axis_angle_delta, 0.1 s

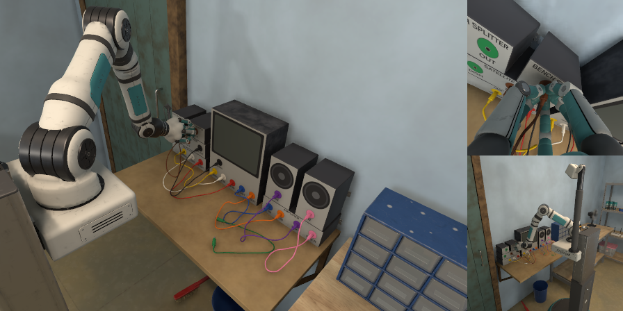R 653 281 195, 91 -1 -42, -14 -95 -28, 7, tips 0 -11 145, 11 -3 146, 6 8 146, -7 10 146, -12 -5 146. Base. Camera -96 -623 853, 63 55 -55, 69 -72 7

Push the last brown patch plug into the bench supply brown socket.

position: -0.1 0.0 -0.1; rotation: -0.12 0.97 0.21 0.3; gripper: 2.2; thumb: 0.0 2.3 -1.6; index: -3.2 1.0 -2.8; middle: -2.0 -2.7 -2.8; ring: 2.0 -2.7 -2.7; little: 3.1 1.1 -2.7
base: 0.0 0.0 0.0
